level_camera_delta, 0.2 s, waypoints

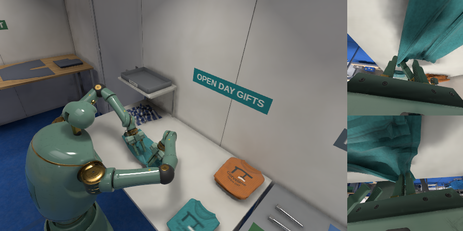R -98 938 845, -57 76 -32, 63 16 -76, 6. L -155 909 910, 41 80 -44, 77 -5 63, 41. Base. Camera 997, 3 56 83, 100 -5 0

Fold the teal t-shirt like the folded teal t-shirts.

R500500500507500506501 L508508487495504497500 B500500500
